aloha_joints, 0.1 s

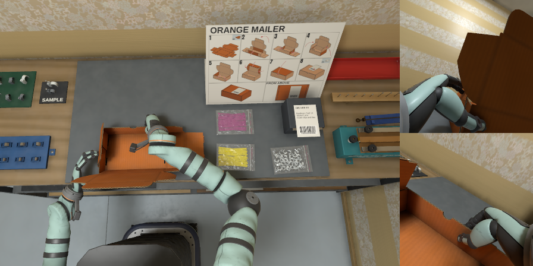R joints 49 29 -47 94 48 -76 87, 555 -32 851, 2 33 -94, 100 2 3, 0, tips 13 33 104, 18 42 105, 3 42 104. L joints -8 2 -4 105 129 -40 -47, 425 112 881, 45 -89 -13, -75 -29 -60, 67, tips 13 1 105, 18 -78 105, 3 -79 105. Torso joints 248. Base. Camera 256 -209 1808, 28 0 -96, -2 -100 0
[-0.143, 0.041, -0.063, 1.832, 2.251, -0.703, -0.819, 0.84, 0.013, 0.001, 0.105, 0.018, -0.078, 0.105, 0.003, -0.079, 0.105, 0.862, 0.512, -0.814, 1.641, 0.836, -1.320, 1.527, 0.00, 0.013, 0.033, 0.104, 0.018, 0.042, 0.105, 0.003, 0.042, 0.104, 0.248, 0.000, 0.000, 0.000]

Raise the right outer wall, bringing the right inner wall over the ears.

[-0.068, 0.217, -0.167, 1.857, 2.104, -0.561, -0.608, 0.67, 0.013, 0.000, 0.105, 0.018, -0.078, 0.105, 0.003, -0.078, 0.105, 0.878, 0.506, -0.813, 1.608, 0.905, -1.346, 1.517, 0.00, 0.014, 0.062, 0.090, 0.016, 0.021, 0.093, 0.005, 0.030, 0.096, 0.247, 0.000, 0.000, 0.000]
